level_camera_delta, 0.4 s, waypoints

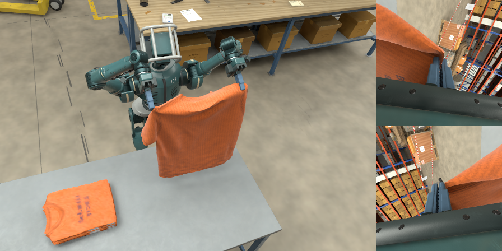R -70 876 832, 30 50 -81, -17 87 47, 2. L 318 877 978, 31 50 -81, 17 -87 -46, 3. Base. Camera 2407, 7 76 64, 100 -9 0

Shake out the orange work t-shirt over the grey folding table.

R499498502501500500499 L499498502501501500498 B500500500
